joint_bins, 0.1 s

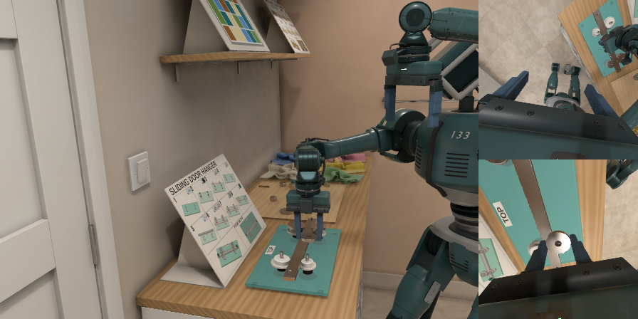R joints 81 20 -75 81 -100 99 11, 513 -69 106, 0 1 -100, -75 66 1, 45. L joints 156 25 -123 83 -35 102 -135, 390 148 434, 0 0 -100, 0 -100 0, 110. Torso joints 382. Base. Camera 1080 820 570, -38 -90 -23, -92 40 -5

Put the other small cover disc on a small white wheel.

128 129 128 129 128 128 128 82 128 128 128 128 128 128 128 255 128 133 133 128
